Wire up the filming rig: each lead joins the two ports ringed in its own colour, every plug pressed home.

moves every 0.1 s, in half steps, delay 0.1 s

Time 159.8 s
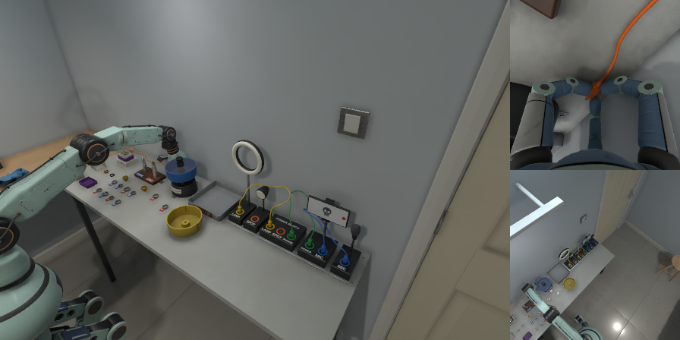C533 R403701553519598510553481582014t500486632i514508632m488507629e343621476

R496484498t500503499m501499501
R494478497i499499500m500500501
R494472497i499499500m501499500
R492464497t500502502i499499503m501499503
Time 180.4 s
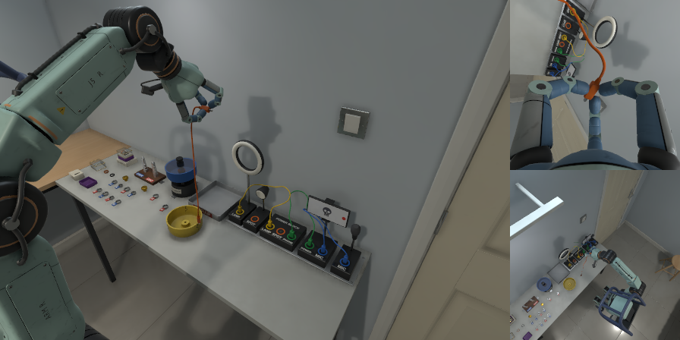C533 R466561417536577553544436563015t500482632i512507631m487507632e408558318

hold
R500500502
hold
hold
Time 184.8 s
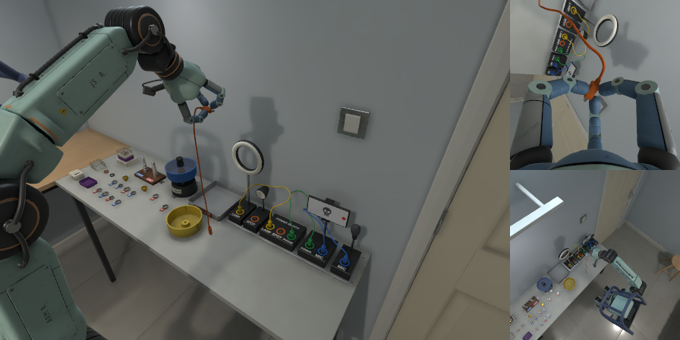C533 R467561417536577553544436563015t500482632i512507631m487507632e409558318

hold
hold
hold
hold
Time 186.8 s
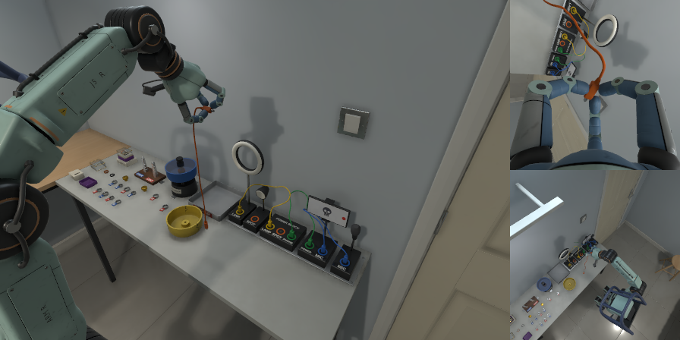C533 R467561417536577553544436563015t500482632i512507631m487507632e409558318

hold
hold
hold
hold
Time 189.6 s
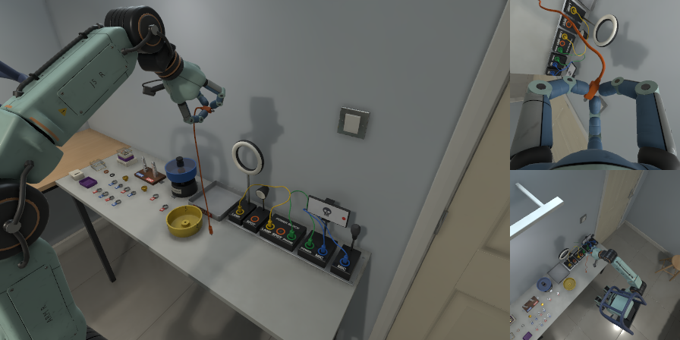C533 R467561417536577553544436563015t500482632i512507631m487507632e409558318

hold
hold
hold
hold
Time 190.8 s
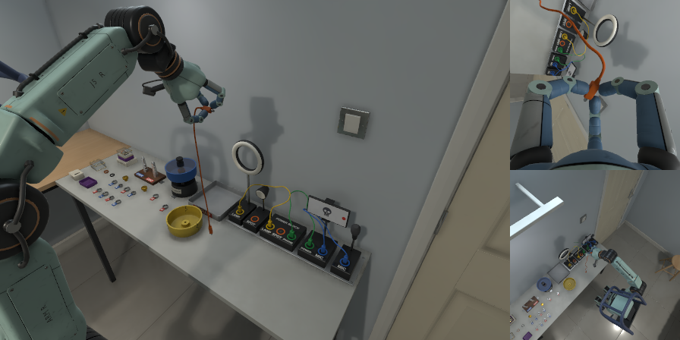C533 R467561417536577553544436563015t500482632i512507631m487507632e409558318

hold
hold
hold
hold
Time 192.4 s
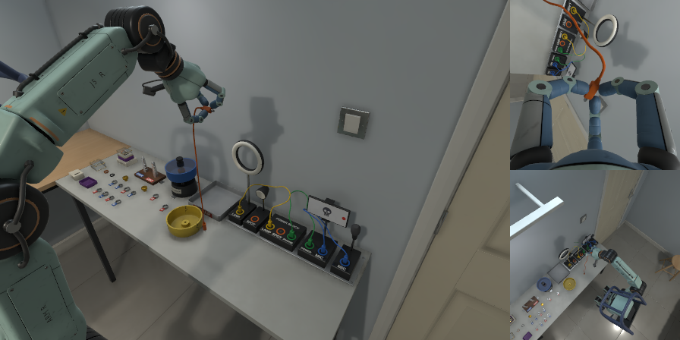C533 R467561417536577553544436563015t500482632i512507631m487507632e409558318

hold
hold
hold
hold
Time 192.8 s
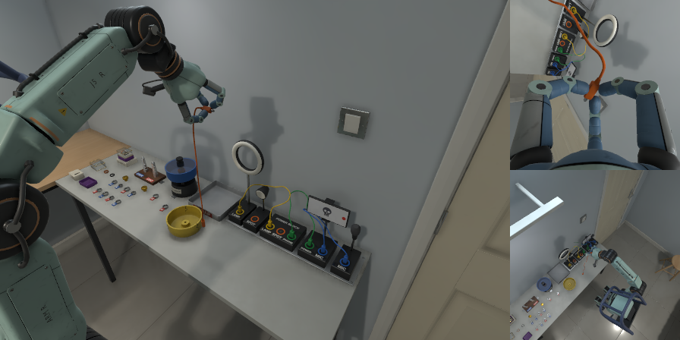C533 R467561417536577553544436563015t500482632i512507631m487507632e409558318

hold
hold
hold
hold
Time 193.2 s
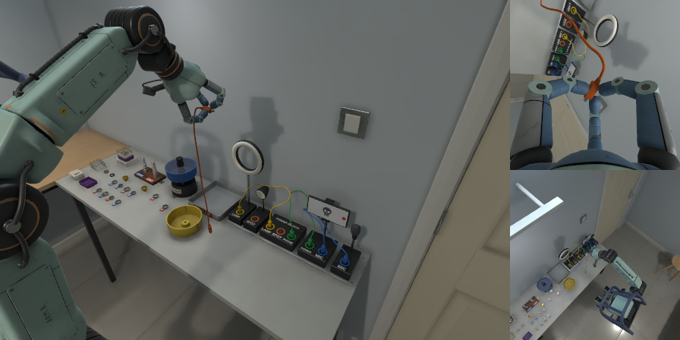C533 R467561417536577553544436563015t500482632i512507631m487507632e409558318

hold
hold
hold
Ri500497499
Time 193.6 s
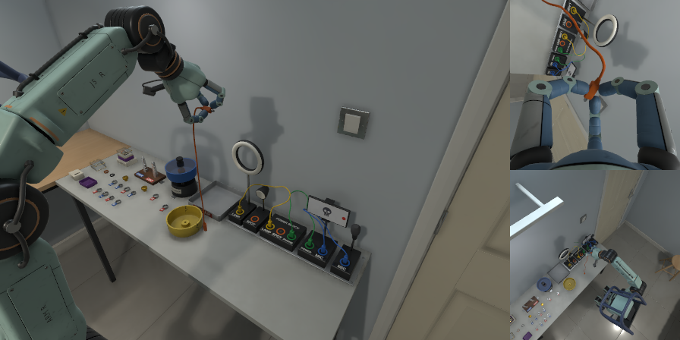C533 R467561417536577553544436563015t500482632i512507631m487507632e409558318

hold
hold
hold
hold
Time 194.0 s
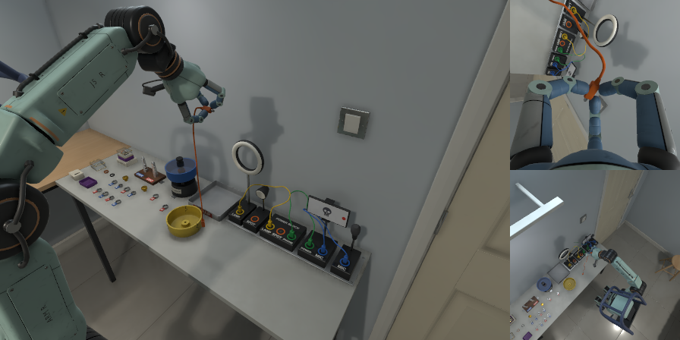C533 R467561417536577553544436563015t500482632i513507631m487507632e409558318

hold
hold
hold
hold
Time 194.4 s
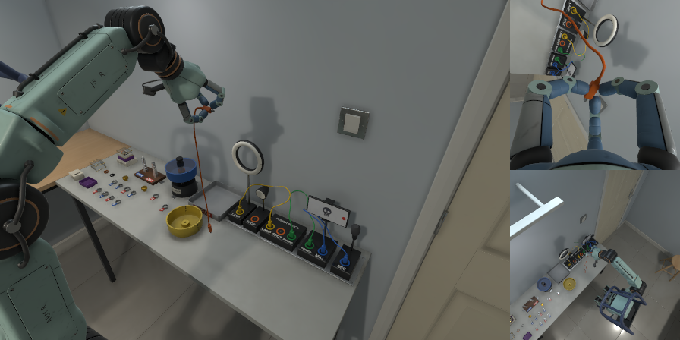C533 R467561417536577553544436563015t500482632i513507631m487507632e409558318

hold
hold
hold
hold
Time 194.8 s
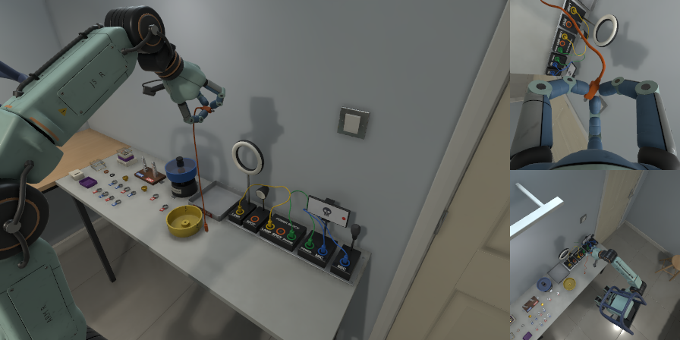C533 R467561417536577553544436563015t500482632i513507631m487507632e409558318

hold
hold
hold
hold
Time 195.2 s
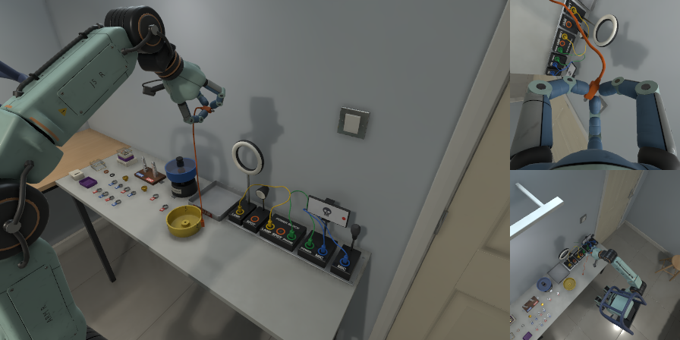C533 R467561417536577553544436563015t500482632i513507631m487507632e409558318

hold
hold
hold
hold
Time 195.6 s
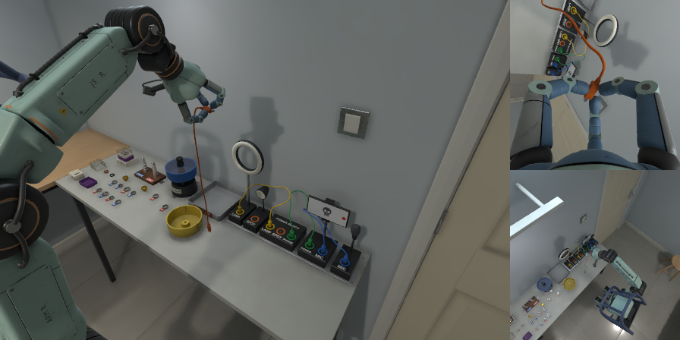C533 R467561417536577553544436563015t500482632i513507631m487507632e409558318

hold
hold
hold
hold
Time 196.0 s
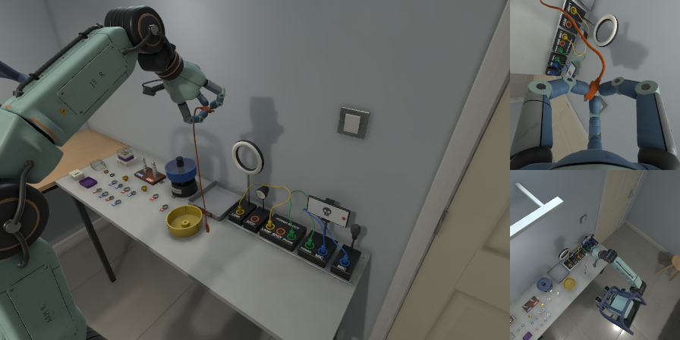C533 R467561417536577553544436563015t500482632i513507631m487507632e409558318

hold
hold
hold
R498518500496500504500
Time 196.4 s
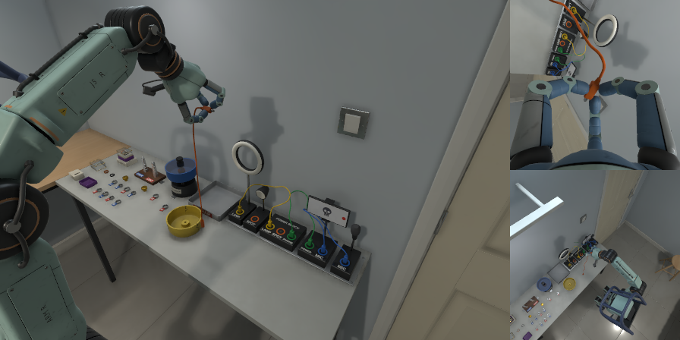C533 R467561417536577553544436563015t500482632i513507631m487507632e409558318

R498538500489500507500
R498556500485500510500
R500568498482500514500
R505578494478500514500
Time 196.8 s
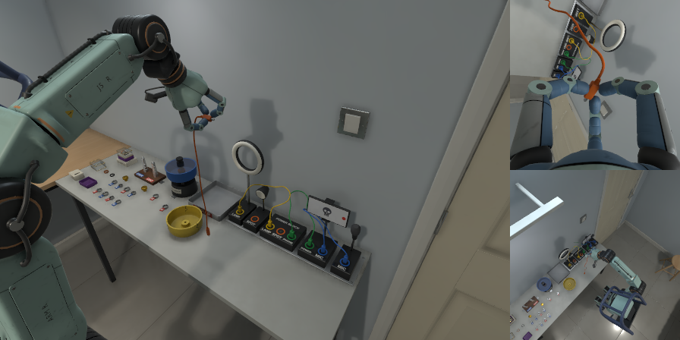C533 R466569417533582547546442567016t500482632i513507631m487507632e409558319

R513586491478500514500
R524590487480500514500
R533586480482500514500
R539582474485500510500
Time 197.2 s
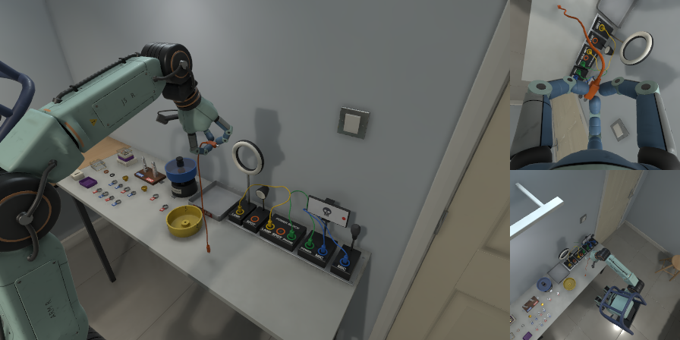C533 R469587414524591534551458575016t500482632i513507631m487507632e410558323

R541580473487500509500
R544578471487500507500
R546578471489500507500
R545578473489500507500
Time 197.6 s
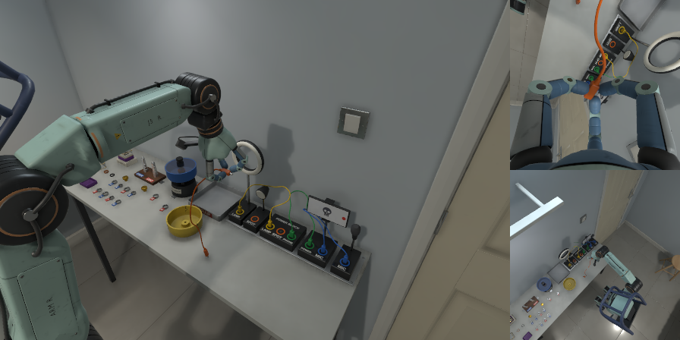C533 R479608407516596524554471579016t500482632i513507631m487507632e413559327

R544576471489500505500
R544576471491500505500
R546578469491500505500
R546578471491500505500
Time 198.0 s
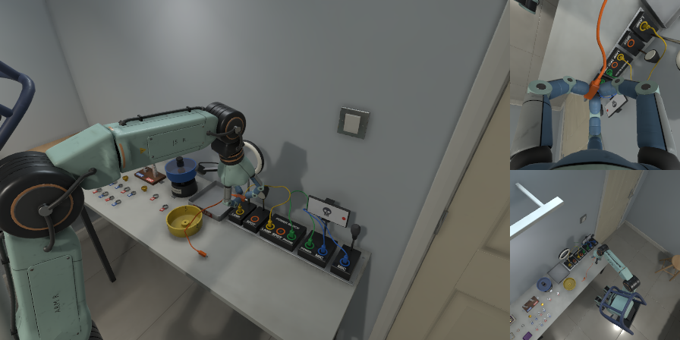C533 R487623401512598518555479581016t500482632i513507631m487507632e416560331

R546578471494502503500
R546576471494502503500
R546576469494500503500
R546576471494500501500
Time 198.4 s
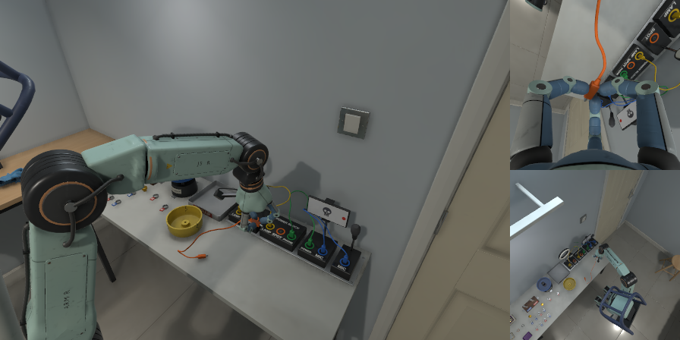C533 R497640395508599513556485581016t500482632i513507631m487507632e423562336

R544578471494500501500
R544578471496500504500
R546578469496500504500
R546576469
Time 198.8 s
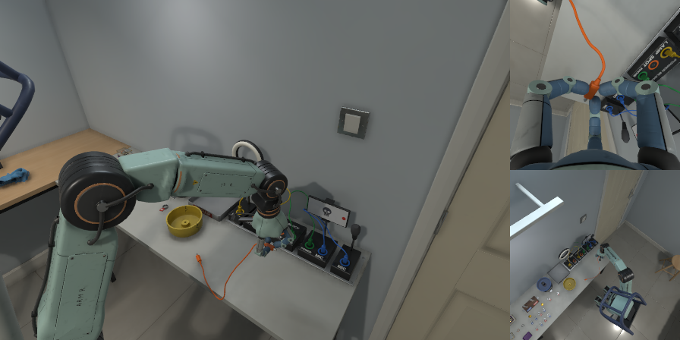C533 R507657388505599509556490582016t500482632i513507631m487507632e433566340

R544576471496500500500
R546578469
R546576469498500502500
R546574467498500502500
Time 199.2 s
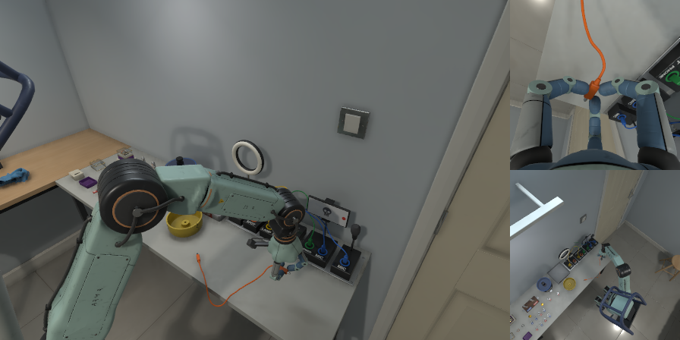C533 R517674381504600506556493582016t500482632i513507631m487507632e444572344

R548572467498500500500
R550568468498500500500
R550566466
R546556469
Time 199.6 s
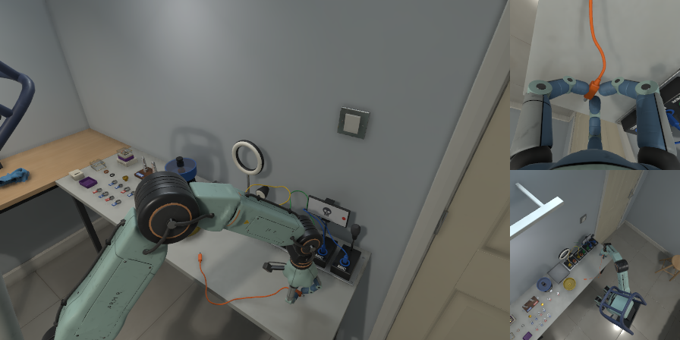C533 R529692373502600505556495582016t500482632i513507631m487507632e460583345

R537544474
R528530481
R520522486t500503498i499498499m501498499
R509512493t500501500i500499500m500499500
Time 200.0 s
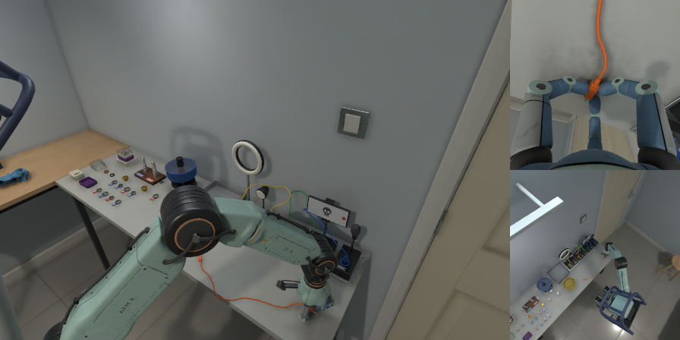C533 R536701368503600505556495582016t500482632i513507631m487507632e467588345

Rt500499500i501501500m499501500
Rt500497500i503502500m497502500
Rt500495500i505503500m495502500
Rt500494500i507504501m493503501
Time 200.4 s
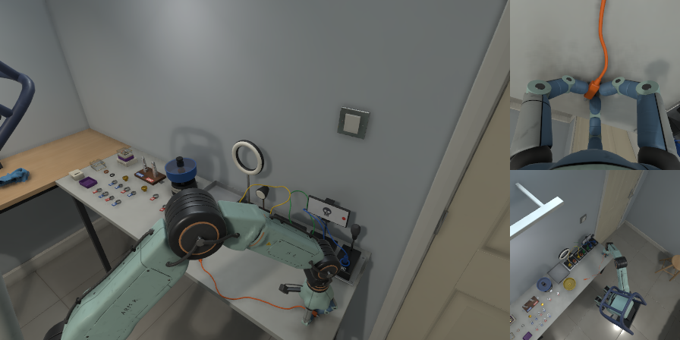C533 R537702367503600505556495582018t500480633i514508631m486508632e467589345

Rt500497500
hold
Rm499501500
hold
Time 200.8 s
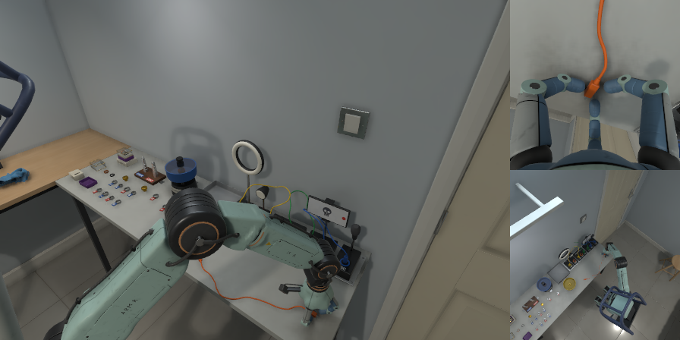C533 R537702367503600505556495582032t500476633i520512632m479511633e467589345

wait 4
R500498500
R500486500
R500470500
R500442500
R502418500
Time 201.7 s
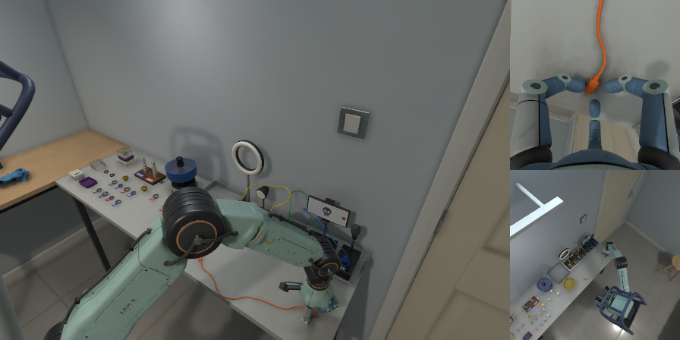C533 R537698367503600505556495582032t500476633i520512632m480512633e465587344

R500402500
R500404500
R500440500
R500482500
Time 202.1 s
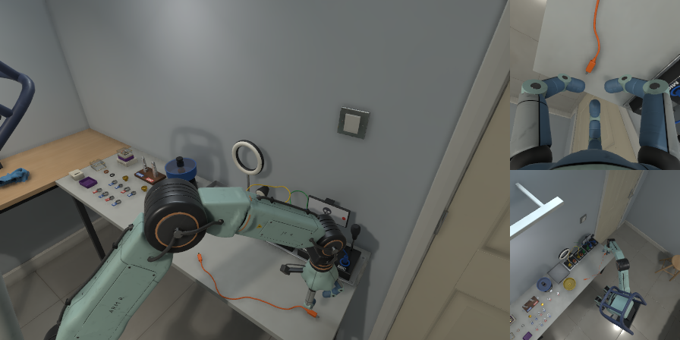C533 R537679367503600505556494582032t500476633i520512632m480512633e459580342

hold
hold
hold
hold
R500500500t500494506i506503506m494504506
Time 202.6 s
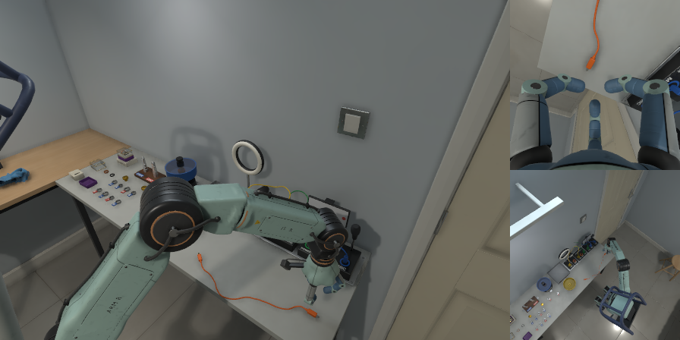C533 R537676367503600505556495582032t500476633i520512632m480512633e458580342

Rt500478514i522512515m478513515
Rt500461515i535520515m466520515
Rt500452507i539523508m461522508
Rt500464500i531518500m469518500
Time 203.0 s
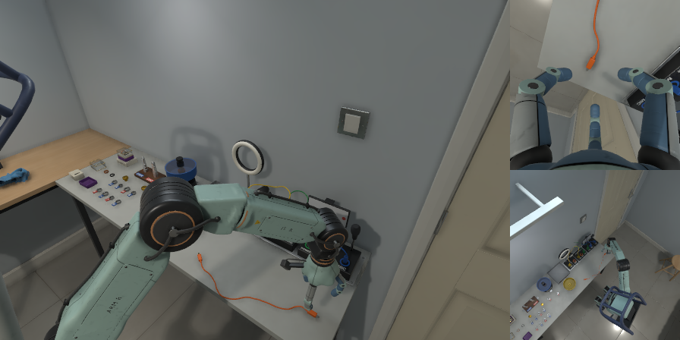C533 R537676367503600505556495582092t500445649i547527649m453527649e458580342

hold
hold
hold
R492494503t500506500i496497499m505497499
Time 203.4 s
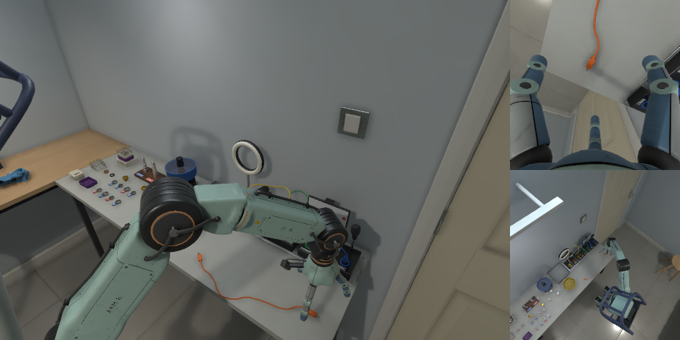C533 R537676367503600505556495582142t500418647i571541647m429541647e458580342

R479488508t500515500i490494500m510494500
R464490514500504502500t500513500i490495500
R452496519502508504500t500509499i491495499m509495499
R441498523507518509500t500505500i491495500m509495500
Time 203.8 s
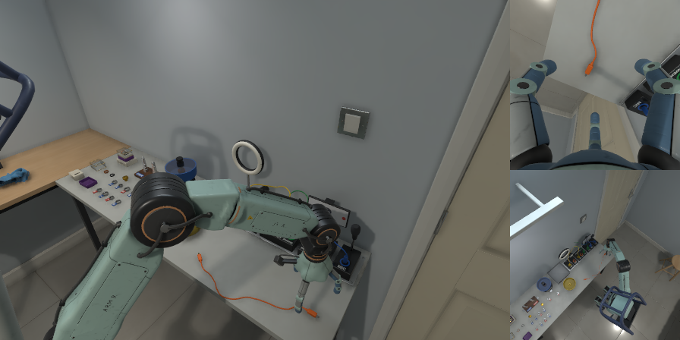C533 R530674370502600505559495581120t500433647i559534647m440534647e453576342

R435500527512528516500t500504500i491494500m509495500
R437502525514534518500t500505500i490494500m510494500
R443504522514536520500t500506500i490494500m510494500
R447504520512536521500t500507500i490494500m510494500
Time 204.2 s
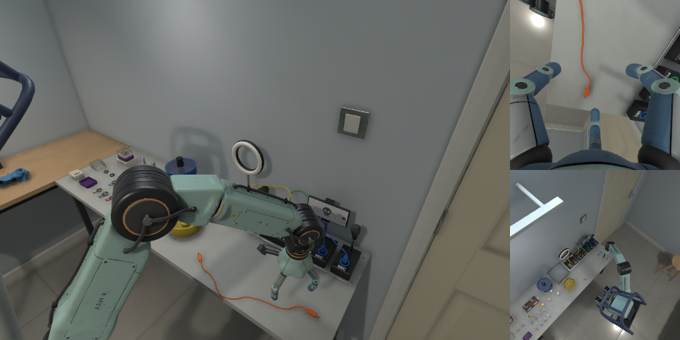C533 R517675375494599514575496566101t500438647i549528647m451528647e448573341

R454502519512536521500t500508500i490494500m510494500
R454502517512538521500t500508500i490494500m510494500
R456502515510538521500t500508500i490494500m510494500
R458502515508536521500t500508500i489494500m511494500
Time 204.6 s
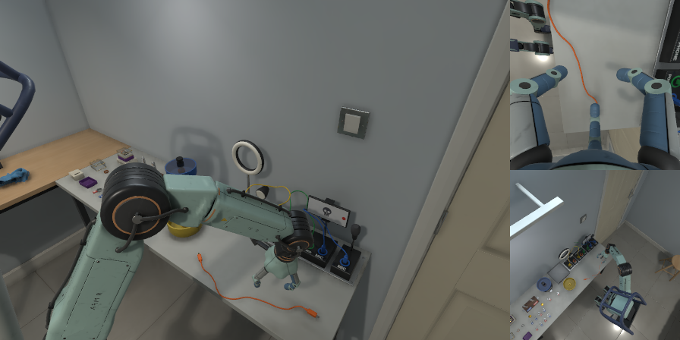C533 R505675380483595526592505539073t500449647i536520647m464521647e445571340

R460504516507536523500t500511500i489494500m511494500
R460504516507536523500t500512500i489494500m511494500
R460502514507536525500t500512500i490494500m510494500
R460502514507536525500t500512500i495497500m505497500
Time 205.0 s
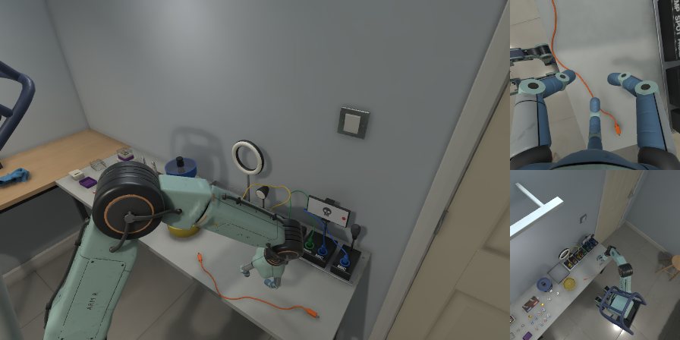C533 R496676384476590537597521513045t500463647i523513647m477514647e443570339

R462502514505536525500t500513500i496498500m504498500
R462504514505534527500t500504500i497499499m503498499
R460504516505534529500t500503498i493496497m507496497
R460504516503532529500t500505500i499500500m501500500
